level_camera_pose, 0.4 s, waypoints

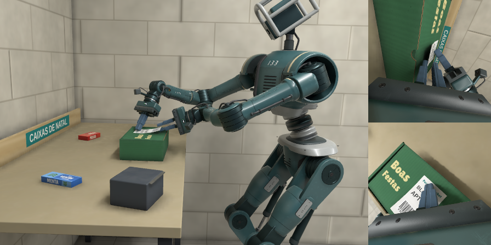R -190 287 1426, -35 81 -47, -80 1 60, 0. L -94 282 1423, -93 34 12, -34 -94 2, 12. Base. Camera 388, 0 18 98, 100 -2 0
R453572606465581453420501560000 L477570606407534512466406502012 B500500500

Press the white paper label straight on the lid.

R453571606465581453420501560000 L484566601410539517461408508012
